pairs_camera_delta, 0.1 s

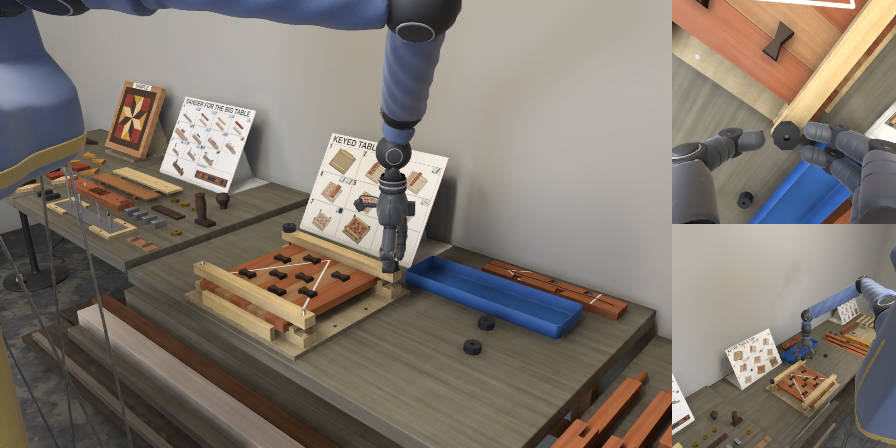R 127 91 1454, 2 93 37, 21 -37 91, 43, tips 0 -34 159, 15 32 160, -15 32 160. Base. Camera 724, -2 -93 -37

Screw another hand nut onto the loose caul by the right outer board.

position x=+9 y=-13 z=-21 rotation rx=-0.2 ry=-7.6 rz=-3.0 grip=-1 thumb thumb_x=+0 thumb_y=+0 thumb_z=+0 index index_x=+0 index_y=+0 index_z=+0 middle middle_x=+0 middle_y=+0 middle_z=+0 | base forward=+0 left=+0 turn_left=+0.0
